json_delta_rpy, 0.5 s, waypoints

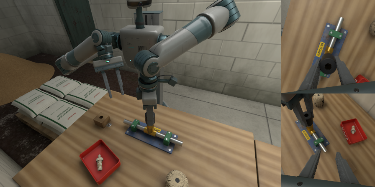R 591 102 182, 38 36 -85, 68 -73 0, 45. L 631 285 125, 0 0 -100, 91 41 0, 42. Base. Camera 1000 439 584, -70 -36 -62, -40 91 -7

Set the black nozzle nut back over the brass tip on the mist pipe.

{"right": {"position": {"x": 0.0, "y": 0.3, "z": 0.1}, "rotation": {"roll": 0.0, "pitch": 0.2, "yaw": 0.2}}, "left": {"position": {"x": 0.0, "y": 0.0, "z": -18.0}, "rotation": {"roll": 0.0, "pitch": -0.1, "yaw": 0.0}, "grip": 0.26}, "base": {"forward": -0.5, "left": 0.0, "turn_left": 0.0}}
